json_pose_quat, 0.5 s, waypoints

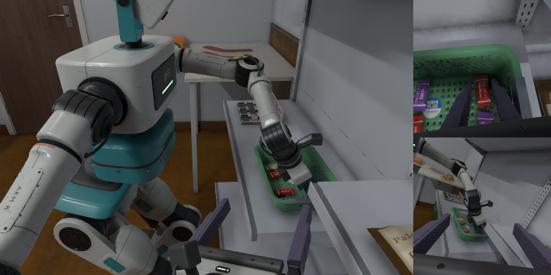R 399 -338 250, 30 95 -7, 92 -27 27, 128. L 575 -16 22, 53 15 -83, 27 -96 0, 38. Base. Camera 364 -694 589, -14 86 -50, 99 16 -1
{"right": {"position": [0.399, -0.338, 0.250], "rotation": [0.324, -0.525, -0.509, -0.600], "gripper": 0.128}, "left": {"position": [0.575, -0.016, 0.022], "rotation": [0.041, -0.949, -0.128, -0.286], "gripper": 0.038}, "base": [0.000, 0.000, 0.000]}

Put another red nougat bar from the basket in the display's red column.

{"right": {"rotation": [0.323, -0.526, -0.508, -0.601]}, "left": {"position": [0.575, -0.017, 0.022], "gripper": 0.022}}
